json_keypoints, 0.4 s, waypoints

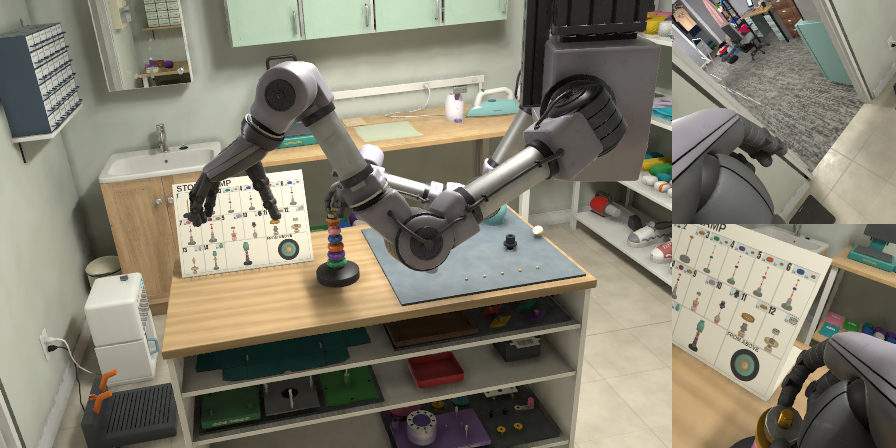R 605 -320 203, 30 22 -93, 48 -87 -5, 13, tips 15 26 108, 22 63 110, 5 44 68, -11 40 59, -27 38 55. L 593 425 535, 0 0 -100, -100 0 0, 96, tips 15 12 123, 26 -105 124, 5 -106 125, -16 -106 122, -40 -102 103. Base. Camera 254 1270 901, 19 -89 -41, -98 -18 -8
{"right": {"points": [569.1, -346.4, 313.8, 597.4, -305.4, 203.4, 613.3, -334.1, 201.7], "thumb": [14.9, 25.8, 108.3], "index": [22.4, 63.5, 109.9], "middle": [5.0, 43.6, 67.6], "ring": [-11.5, 40.3, 59.2], "little": [-27.2, 37.8, 54.6]}, "left": {"points": [592.6, 424.8, 655.4, 534.7, 424.8, 535.3, 650.7, 424.9, 535.4], "thumb": [15.0, 12.0, 123.1], "index": [25.9, -105.4, 124.4], "middle": [5.0, -106.2, 125.3], "ring": [-16.1, -106.4, 121.7], "little": [-39.7, -102.0, 103.2]}, "base": [0.0, 0.0, 0.000]}

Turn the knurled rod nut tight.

{"right": {"points": [561.0, -305.3, 313.7, 607.6, -309.7, 202.7, 599.6, -328.0, 201.9], "thumb": [16.4, 34.0, 104.6], "index": [21.3, 52.6, 104.1], "middle": [5.0, 43.6, 63.2], "ring": [-11.6, 42.1, 55.9], "little": [-27.2, 38.8, 52.5]}, "left": {"points": [592.5, 424.5, 654.9, 534.6, 424.5, 534.9, 650.6, 424.6, 535.0]}}
